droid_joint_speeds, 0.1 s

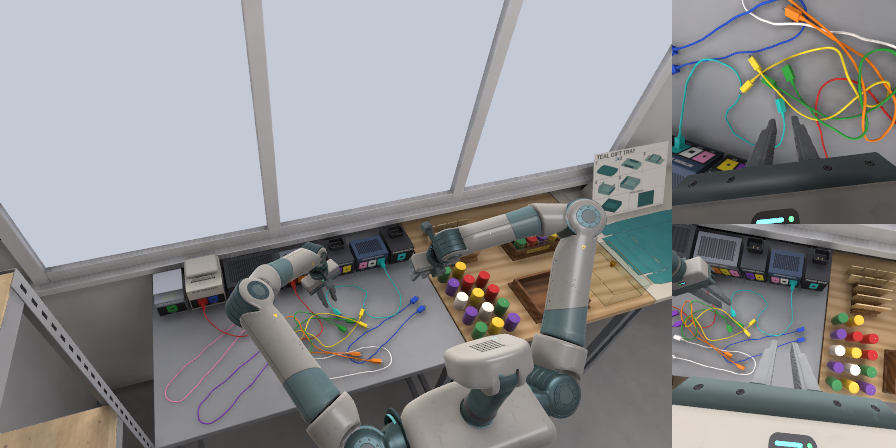R joints 131 33 -106 126 -80 76 -90, 521 -120 291, 36 0 -93, -1 -100 0, 25. L joints 106 26 -124 86 -60 58 65, 663 121 60, -6 -22 -97, -33 93 -19, 28. Torso joints 635. Base. Camera -186 419 1348, 67 -24 -71, -31 -95 3

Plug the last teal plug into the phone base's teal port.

[0.00, 0.00, 0.00, 0.00, 0.00, 0.00, 0.00, 0.81, 0.02, -0.02, -0.02, 0.01, -0.01, 0.00, 0.11, 0.78, 0.000, 0.000, 0.000, 0.00]
